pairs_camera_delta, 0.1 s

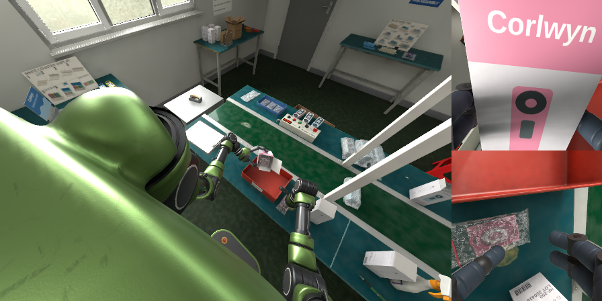R 379 273 868, 32 23 92, 61 -79 -2, 46, tips 0 -32 145, 12 31 147, -12 31 147. L 229 42 907, 99 15 2, -15 97 20, 65, tips 0 41 145, 12 -41 147, -12 -41 147. Base. Camera 946, 0 -57 -82

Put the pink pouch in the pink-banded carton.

R: position x=+3 y=+17 z=+24 rotation rx=+0.0 ry=+0.3 rz=+0.3 grip=-6 thumb thumb_x=+0 thumb_y=+3 thumb_z=+0 index index_x=+0 index_y=-3 index_z=+0 middle middle_x=+0 middle_y=-3 middle_z=+0 | L: position x=+0 y=+0 z=+0 grip=-15 thumb thumb_x=+0 thumb_y=-7 thumb_z=-1 index index_x=+0 index_y=+5 index_z=+0 middle middle_x=+0 middle_y=+5 middle_z=+0 | base forward=+0 left=+0 turn_left=+0.0
